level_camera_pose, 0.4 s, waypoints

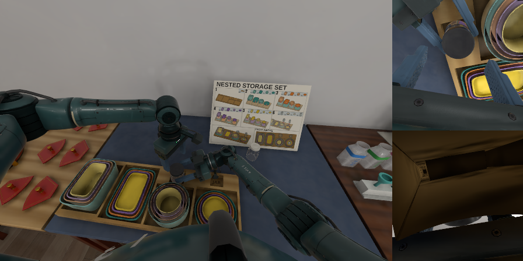R -71 542 338, -94 29 -19, 21 3 -98, 54. L -74 452 338, 0 100 0, -55 0 -83, 78. Base. Head 8 43. Camera 592, 0 68 73, 100 0 0
R482636334406529481521503402054 L482613335500600500445500417078 B500500500 E500500

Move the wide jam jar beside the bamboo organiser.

R482636334406529481521503402043 L482617334 E501500
